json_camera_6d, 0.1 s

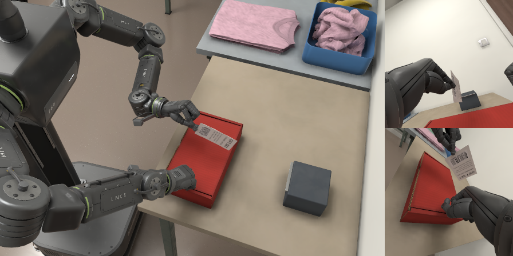R -25 160 1015, 12 54 84, 76 -59 27, 0, tips 29 54 86, 18 35 53, 5 34 54, -9 32 49, -19 32 46. L 11 -2 1037, 71 71 -4, -51 55 66, 0, tips 7 -39 102, 16 -34 102, 5 -36 61, -8 -34 54, -18 -33 49. Base. Camera 1760, 0 -62 -79
{"right": {"position": [-0.025, 0.160, 1.015], "rotation": [-0.640, -0.601, 0.479, 0.759, -0.593, 0.270], "gripper": 0.000, "thumb": [0.029, 0.054, 0.086], "index": [0.018, 0.035, 0.053], "middle": [0.005, 0.034, 0.054], "ring": [-0.009, 0.032, 0.049], "little": [-0.019, 0.032, 0.046]}, "left": {"position": [0.011, -0.002, 1.037], "rotation": [-0.488, 0.441, -0.753, -0.513, 0.553, 0.656], "gripper": 0.000, "thumb": [0.007, -0.039, 0.102], "index": [0.016, -0.034, 0.102], "middle": [0.005, -0.036, 0.061], "ring": [-0.008, -0.034, 0.054], "little": [-0.018, -0.033, 0.049]}, "base": [0.000, 0.000, 0.000]}

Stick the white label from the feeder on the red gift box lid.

{"right": {"position": [-0.025, 0.160, 1.015], "rotation": [-0.639, -0.601, 0.479, 0.759, -0.592, 0.270], "gripper": 0.000, "thumb": [0.029, 0.055, 0.086], "index": [0.018, 0.035, 0.053], "middle": [0.005, 0.033, 0.053], "ring": [-0.009, 0.032, 0.050], "little": [-0.019, 0.032, 0.046]}, "left": {"position": [0.011, 0.000, 1.038], "rotation": [-0.488, 0.441, -0.753, -0.513, 0.553, 0.656], "gripper": 0.000, "thumb": [0.013, -0.039, 0.103], "index": [0.015, -0.039, 0.104], "middle": [0.005, -0.036, 0.061], "ring": [-0.008, -0.034, 0.054], "little": [-0.018, -0.033, 0.048]}, "base": [0.000, 0.000, 0.000]}
